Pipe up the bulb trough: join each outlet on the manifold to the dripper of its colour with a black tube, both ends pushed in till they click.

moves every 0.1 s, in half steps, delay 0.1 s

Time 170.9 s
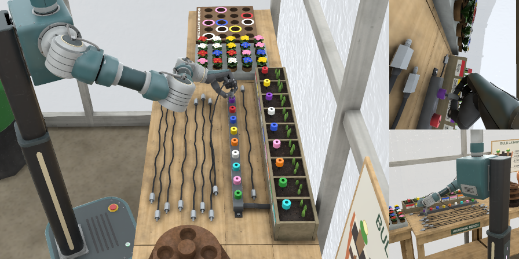C542 R528782611564557449564497576002t516535606i518558608m507545563r490544555l478542551e477722541

R491502504520498530500e507488471
R489504505517498529500e506488474
R488508503512498522500e504494483
R486512501
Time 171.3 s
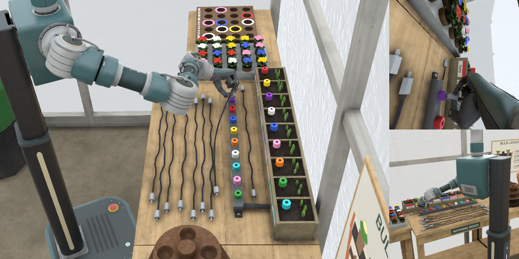C542 R528783611551574457565499576002t516534606i519559608m507545563r490544555l478542551e478719535

R484514502
R488518501
hold
R489512498
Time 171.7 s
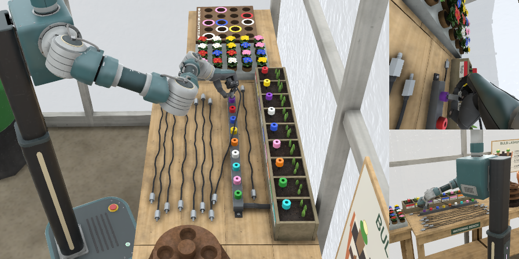C542 R527784612550576459564500577002t515534606i519559609m507545562r490544555l478542551e479719535

hold
hold
R487516499500498500500
R487518499502498500500
R487522497502500500500
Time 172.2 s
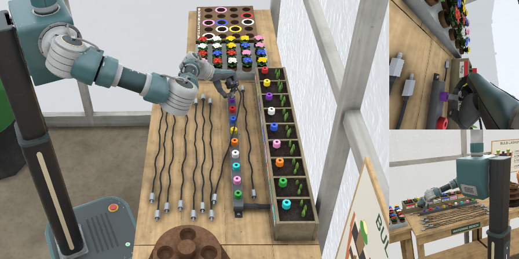C542 R527784612550576459564499577002t515534606i519559609m507545562r490544555l478542551e478720534

R487526497502500500500
R487528497502500500500
R487530497502498500500
R489530497502498500500
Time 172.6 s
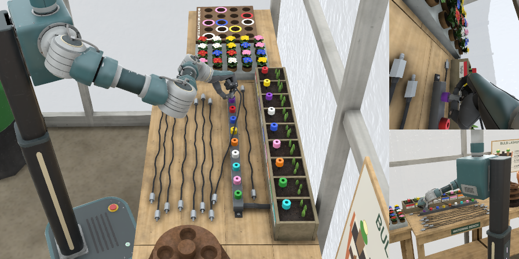C542 R527785612552576461564495577003t515535606i519559609m507545562r490544555l478542551e478721534

R489532497
R489530497500500502500
hold
hold
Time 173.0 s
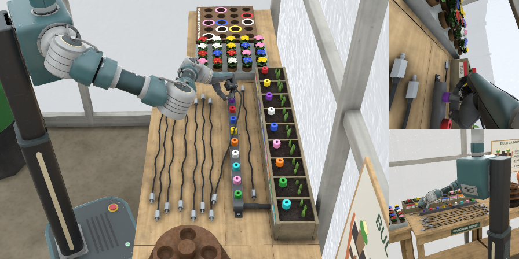C542 R527786612553576463564493577003t515535605i519559609m507545562r490544555l478542551e477722533

R491512498
R496500499
R496496499
R496494499
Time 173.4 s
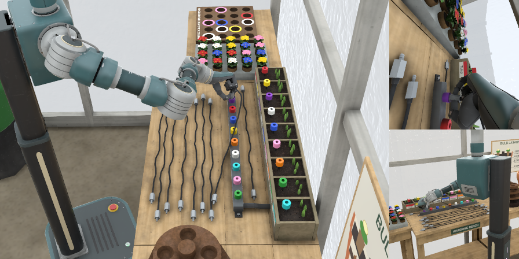C542 R527786612552577463564493577003t515534606i519559609m507545562r490544555l478542551e477722533

R494494499
R494494501
R494494501
hold
hold
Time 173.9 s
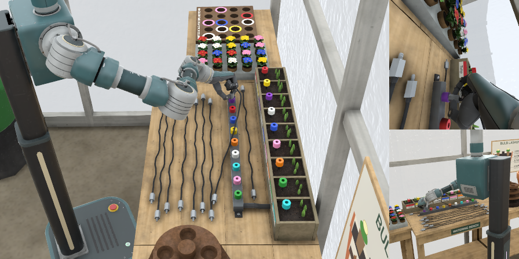C542 R527785612552577463564494577002t517534606i519559609m507545562r490544555l478542551e477721532

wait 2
Rt503514492i502485490m500500501r500499502
Rt502506496i501494494m500499505r500497503l500499501
Rt501496500i499505498m500498508r500497509l501498505
Rt501492502i499508499m500499507r500499507l501498508
Rt500490503i498508499m499500508r500499506
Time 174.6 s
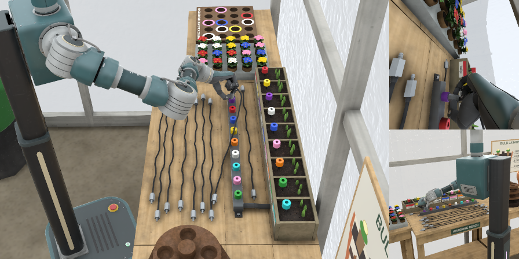C542 R527785611553577463564493577004t517533606i519562608m507543568r490540560l478540554e477721532

Rt500494500i499506499m499501506r500500504
Ri500502500m500500504r500500505
Rr500500505
R497496503r499500504
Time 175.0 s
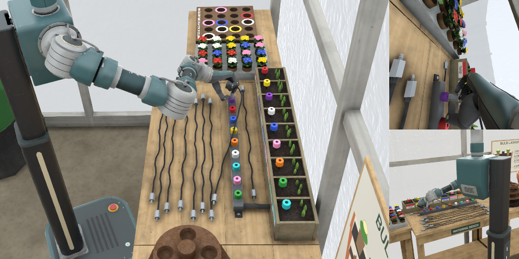C542 R527784612553577463564493577015t517526607i517569607m506543574r490540565l479539559e477721532

R491488506i500499500r499500503
R486482510
R484478510
R473470517r500500498e505488511
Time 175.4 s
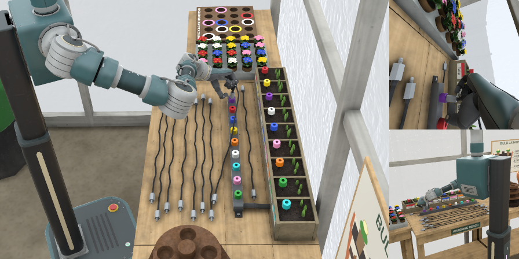C542 R525782613553577463564493577015t518526606i517568608m507543575r489540569l479540559e478721533

R459460526e507486519
R445450536
R440448539498500499500r501500498
R452456532
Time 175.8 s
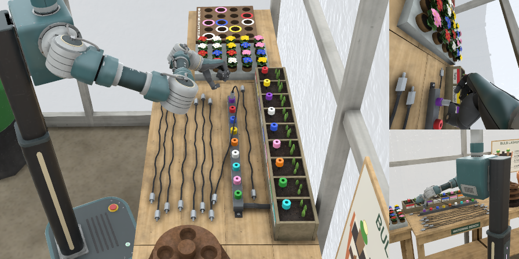C542 R518775618553577463564493577015t518526606i517568608m507543575r490540567l479540559e479719536

R475478516r500500499
hold
hold
hold
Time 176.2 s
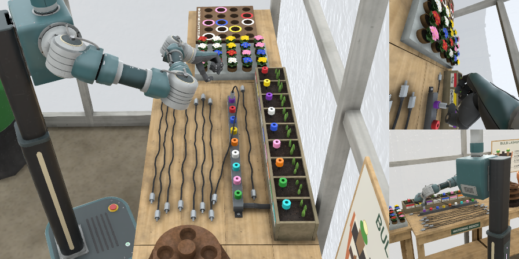C542 R512769622553576463564493577015t518526606i517568608m507543575r490540566l479540559e479718540

hold
hold
R496502501
hold
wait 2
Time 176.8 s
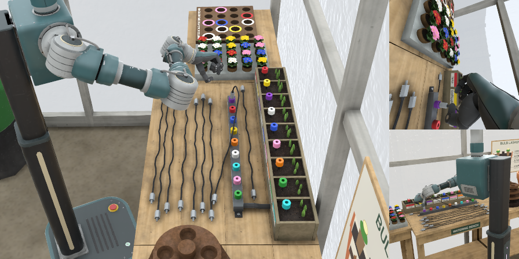C542 R512769622553576463564493577015t518526606i517568608m507543575r490540566l479540559e479718540

R497472464495480512500
R496444425488458526500e525434383
R497426402485448530500e521410359
R493428403485448532500
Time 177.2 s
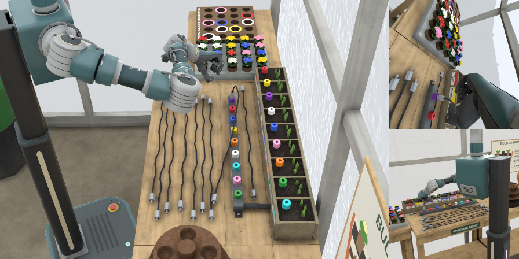C542 R512764615551579466553502585015t518526606i517568608m507543575r490540566l479540559e481712528

R493436405485448532500
R493446405483448533500
R494462399485448530500
R493478395485448532500
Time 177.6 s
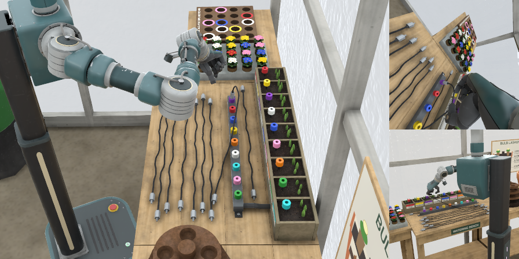C542 R511751592542587475511522597015t518526606i517568608m507543575r490540566l479540559e480696503

R494494390485448532500
R493504388485448532500
R493510386485448532500
R493510386485446532500
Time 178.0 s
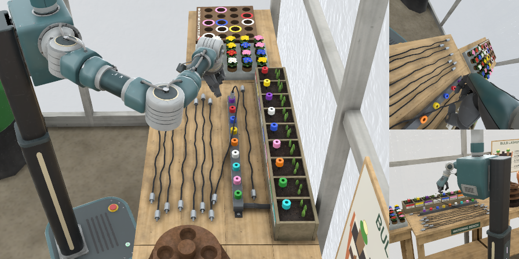C542 R510751572532593479475529592015t518526606i517568608m507543575r490540566l479540559e472690486

R493510388485446532500
R493516388483448533500e491496488
R494524390483448531500e497498497
R495532394483448531500
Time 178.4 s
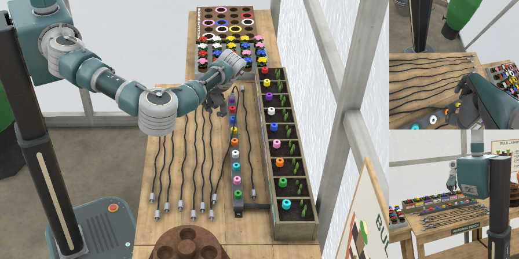C542 R508754545516596478433527569015t518526606i517568608m507543575r490540566l479540559e468689481

R494544399483448533500
R492552401483448533500
R493560405483448531500
R495564411484450529500
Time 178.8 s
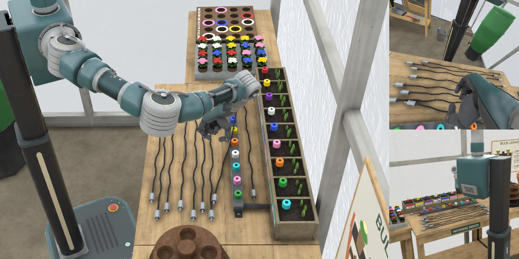C542 R506764523503596471408514536015t518526606i517568608m507543575r490540566l479540559e469692483

R493568421485458524500
R494570432490468519500e510524522
R495572446494482510500
R496568460
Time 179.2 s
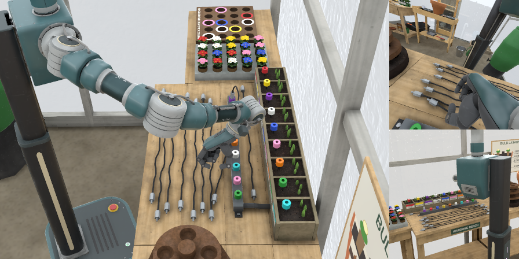C542 R505778507496593464400500510015t518526606i517568608m507543575r490540566l479540559e472697487

R494544477
hold
hold
hold
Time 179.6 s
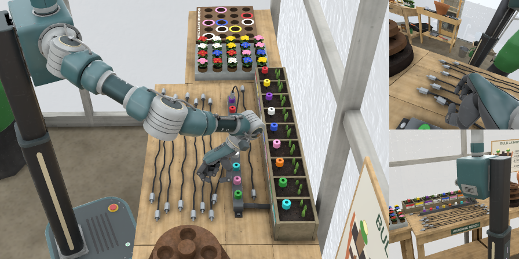C542 R505786503497593463400500508015t518526606i517568608m507543575r490540566l479540559e472701489

hold
hold
R497518488500506500500
R496536474500510500500
R494544468500512500500
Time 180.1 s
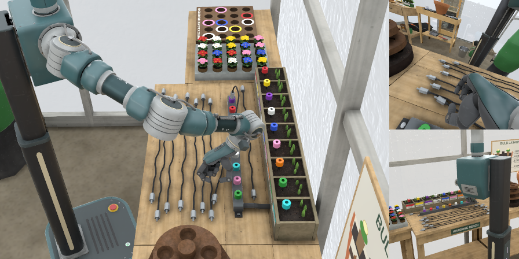C542 R505787502496593463400500510015t518526606i517568608m507543575r490540566l479540559e472702489

R495542472500510500500
R496538484
R497532497
R496526501
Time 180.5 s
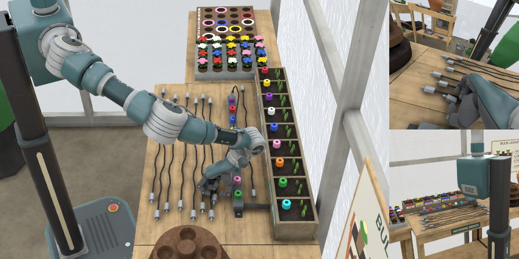C542 R504796496493593463401500517015t518526606i517568608m507543575r490540566l479540559e471707491

R496520501
R496512501
Ri499500501
Rt499501501
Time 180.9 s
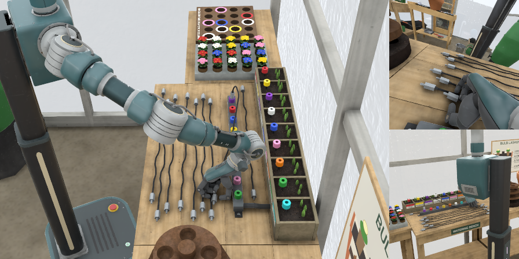C542 R504799496494593463401500516014t518526606i518567607m507543575r490540566l479540559e472709493

Ri499500502
Rt499502501i499499502
Rt499505501i499501501
hold
R498510500
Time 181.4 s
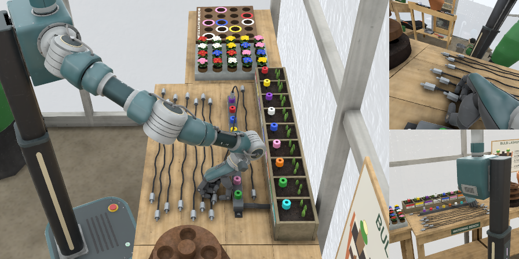C542 R504799496494593463401500516014t518527606i518567607m507543575r490540566l479540559e472709493

R496508501500498500500
Ri499501501
Rt499499500i500499501m500500499
R494508501500498500500t500505497i501493498m500500497r500500498l500500499
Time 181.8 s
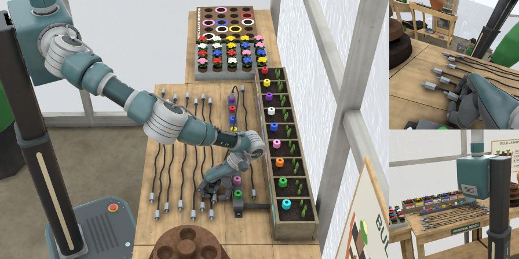C542 R505799496494593464401500515011t518530606i517569607m507543575r490540566l479540559e472709493

R494506501t500512494i502487495r500500497l500500497
R496494501t501518492i503482492m500500497
R500478502i503484493m500500497r500500497
R500460510m500500497r500500497l501501498e502472489
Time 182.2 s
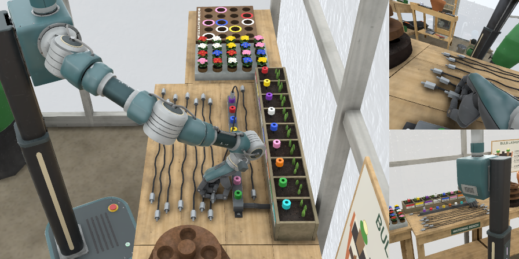C542 R504799496494593464401499514003t518536603i518564605m507543572r490540564l479540557e471709492

R499442521t501512496i503485493m500500497l501501498
R500434527t501513495i503484492m500500497r500500497l501501498
R500440525t501513494i503483491m500500497l500500498
R499462515t501514493i501482490m500500497r500501497l500500498
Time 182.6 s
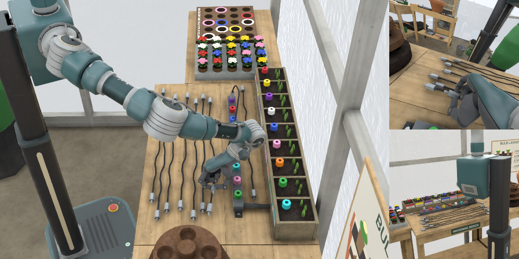C542 R505791499494593464401500514000t519538603i519563607m507543568r490540561l479541555e471702489

Rt502515492i501482490m500500497l500500498
Rr500501498l500501498
hold
Rm500501499r500501499
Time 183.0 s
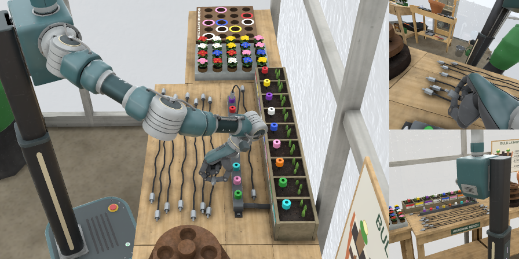C542 R505784502494593464401500515000t518539604i518562607m507543564r490541558l478541552e471701488

R497498503503494495500
R498500509512478483500
R498500511520462472500m500501499r500501499
R497500513523456468500
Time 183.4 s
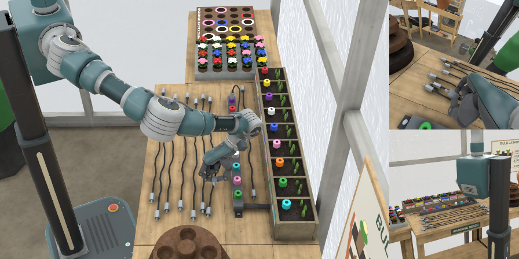C542 R506785503505595469400507504000t518539604i518562608m507544563r490542557l478542551e470699486

R499502515521456466500
R500504516514458466500
R500504518510458467500
R500504518505458470500
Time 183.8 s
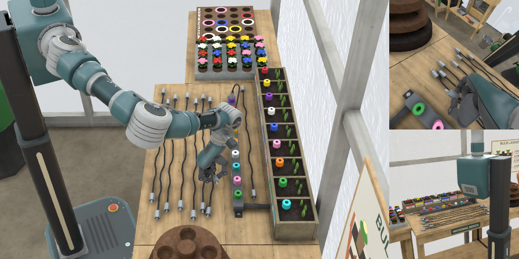C542 R507786506535593487408531476000t518539604i518562608m507545563r490542556l478542551e462695476

R501504520500458473500
R503506522494460477500
R504506524491462482500
R504508526486462487500e514504513
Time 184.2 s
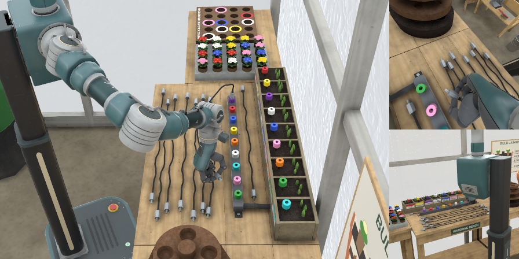C542 R509786511552586499424545453000t518539604i518562608m507545563r490542556l478542551e459694472

R505508528484468492500
R506506532484478500500
R503510530483488508500
R503516522481496515500
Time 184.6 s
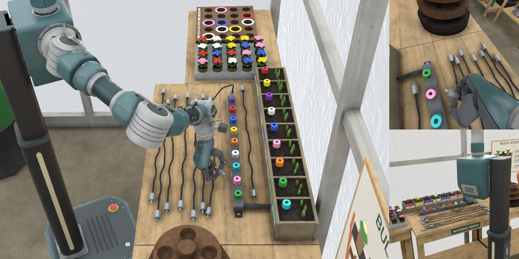C542 R511788516556583503440543433000t518539604i518562608m507545563r490542556l478542551e463696476

R503524514478500520500
R500528508475500525500
R497532505474500527500
R497534503472500529500
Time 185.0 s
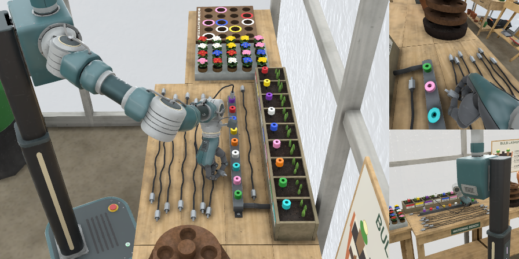C542 R511794519542590489437520425000t518539604i518562608m507545563r490542556l478542551e471701487

R499530502475500525500
R499516502485500514500
hold
hold
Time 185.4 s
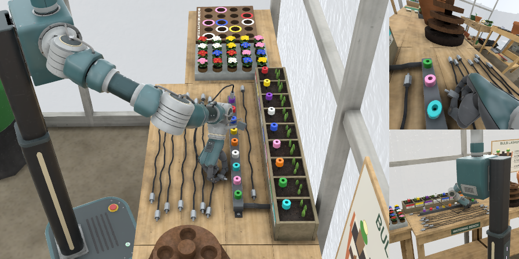C542 R511799519528593476435500424000t518538604i518562608m507545563r490542556l478542551e476707499

hold
Rr499501500
Rt501507496i503489494m500499503r500499502l500500501
Rt500496502i501499499m500498507r500499503l501498505
Rt499489503i499505500m500499507r500499506l501498507
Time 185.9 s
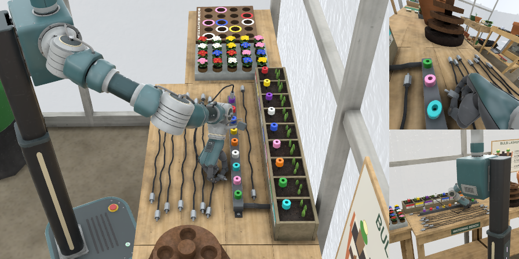C542 R511799519528593476435500424000t518538604i518562608m507545563r490542557l478542551e476707500

Rt499488503i499506500m500500506r500499505
Rt499489502i498507500m500500506l500499504
Rt499494500r500500502l500500502
Ri498503500r500500502
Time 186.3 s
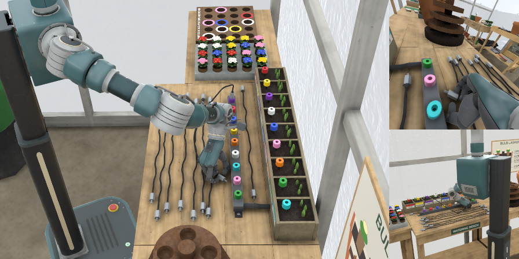C542 R511799519528593476435500424012t518528607i518566607m507544571r490541562l479539558e476707499

Ri500500501r500500502l500500501
Rr500499502
Rt500506498i501494498m500500498r500499500l500500499
R498502500t501512496i502490495m500500497r500500497l501500497
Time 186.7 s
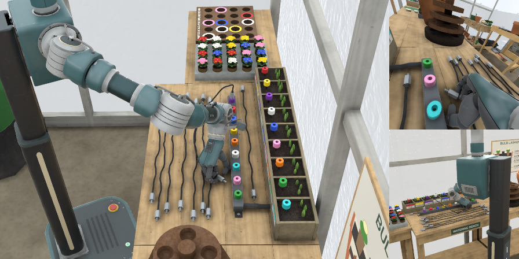C542 R510799519528593476435500424017t517524607i517569608m507543574r490540565l478539560e476707499

R498504500t502516495i503487494m500500497
Rt500497501i499503502m500500502r500500502l500500501
Ri498508504m500500502r500500502l500500502
Rt499490503i497509504m499500503
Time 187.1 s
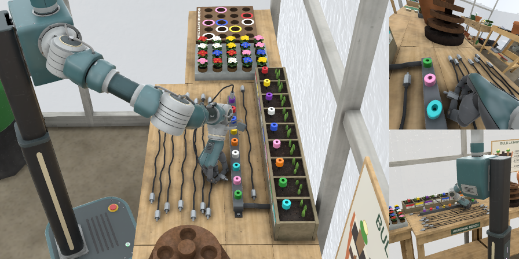C542 R511800519528593476435500424003t518534604i519561604m507543572r490540563l479539557e476707500

Rt499493503i498507503r500500501
Rt500495502
Ri499504502
Ri499504502
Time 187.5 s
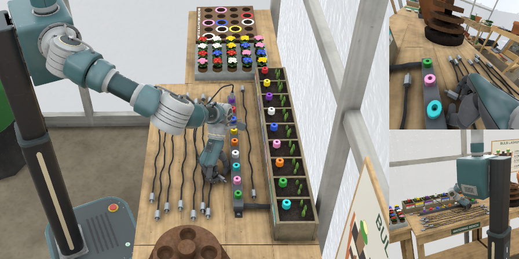C542 R511799519528593476435500424015t517525607i517568608m506543575r490540565l479539559e476707499

R497502497500506500500
R496500493500512500500t499499501
R494504493500512500500
R495510495t499501500i499502501
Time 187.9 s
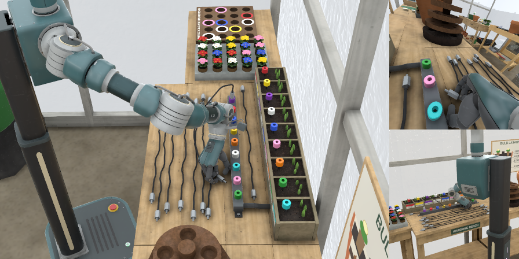C542 R511799519528593475433500426018t517523607i517569608m506543575r490540566l479539559e476707499

hold
Rt499502500
Rt499503500
Rm501501500
Rt499503500i499501502
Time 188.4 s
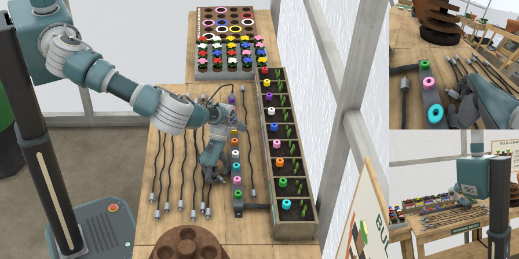C542 R510799518527593474430500428017t517524607i517569608m506543574r490540566l479539559e476707500

hold
Rt499503500
Rt499503499
hold
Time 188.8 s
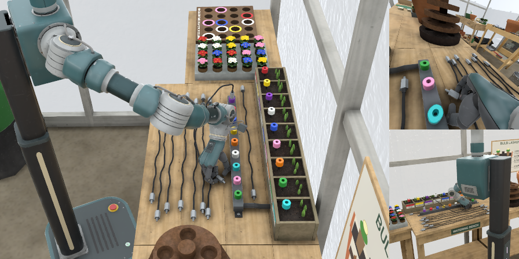C542 R510799518527593474430500429015t517526606i517568608m507544574r490540566l479539559e476707499

hold
hold
Rt500499500
Rm499499501
Rt501499500
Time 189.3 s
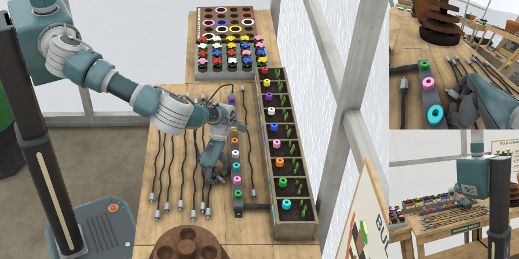C542 R510799518526593474430500429013t516528606i517567607m507544574r490540566l479539559e476707500

Rt501499500
Rt501499501
Rt500499501
hold
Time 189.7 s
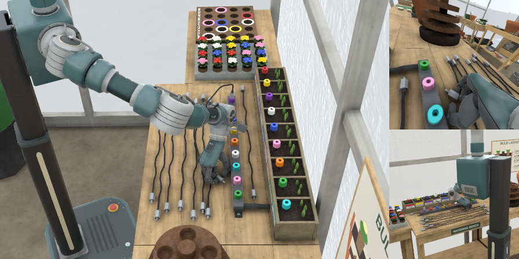C542 R510799518526593474430500429013t517527606i517567607m506543574r490540566l479539559e476707500

hold
Rm500501501
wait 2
Ri499503503
hold
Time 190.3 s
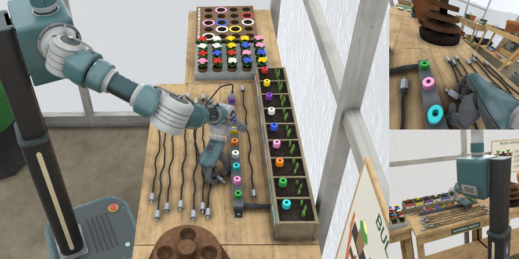C542 R510799518526593474430500429014t517527606i517567607m506543574r490540566l479539559e476707500

hold
hold
Rm501501500
Rt499499501
hold
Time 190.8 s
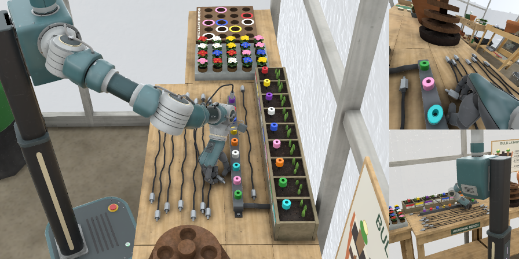C542 R510799518526593474430500429014t517527606i517567608m506544574r490540566l479539559e476707500

Rm500500501
hold
Ri499504503
Rm499499500
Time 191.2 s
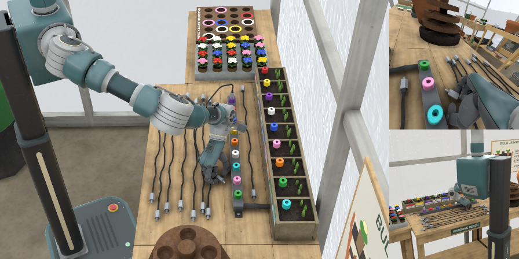C542 R510799518526593474430500429014t517527606i517567608m507544574r490540566l479539559e476707500

hold
hold
hold
Ri499504502
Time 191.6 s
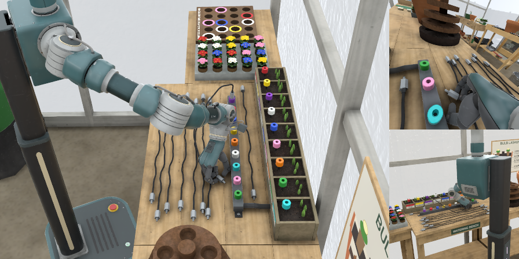C542 R510799518526593474430500429014t517527606i517567608m506543574r490540566l479539559e476707500

Rt499498500
hold
hold
hold
